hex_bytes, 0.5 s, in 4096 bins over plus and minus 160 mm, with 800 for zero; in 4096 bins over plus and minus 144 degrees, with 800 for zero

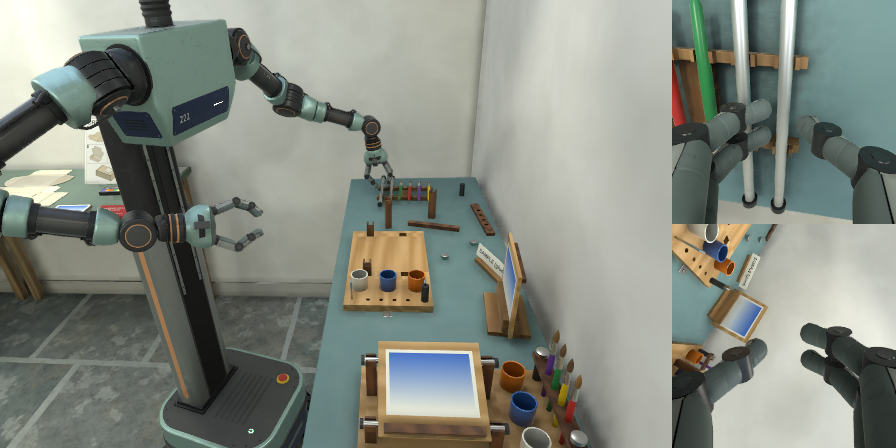R -205 456 859, 90 19 39, -4 -85 52, 26, tips 0 -22 146, 12 21 147, -12 21 147. L 131 717 1622, 15 99 -2, -98 15 15, 19, tips 0 19 146, 12 -18 147, -12 -18 147. Base. Camera 767, -3 48 88, 100 6 0

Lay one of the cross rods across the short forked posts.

7FD7FD804800800800CB68008008008008008008008008008047F68DF7FE802800D7C800800800800800800800800800800800800
